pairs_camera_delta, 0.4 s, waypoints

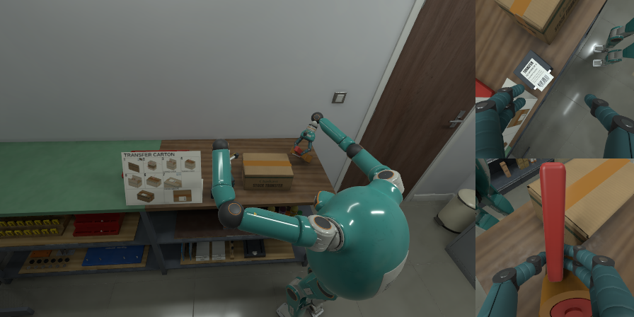R 389 -40 1558, -42 89 18, -78 -45 43, 16, tips 0 -17 145, 12 16 146, -12 15 146. L -57 90 1219, 6 58 81, 55 66 -52, 92, tips 0 55 146, 12 -54 147, -12 -54 147. Base. Camera 1135, 4 -75 -66

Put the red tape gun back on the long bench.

R: position x=+36 y=+66 z=-18 rotation rx=+12.3 ry=-14.5 rz=-20.8 grip=-15 thumb thumb_x=+0 thumb_y=+26 thumb_z=-12 index index_x=+0 index_y=-21 index_z=-9 middle middle_x=+0 middle_y=-24 middle_z=-13 | L: position x=+0 y=+0 z=+0 grip=-1 thumb thumb_x=+0 thumb_y=+0 thumb_z=+0 index index_x=+0 index_y=+0 index_z=+0 middle middle_x=+0 middle_y=+0 middle_z=+0 | base forward=+0 left=+0 turn_left=+0.0
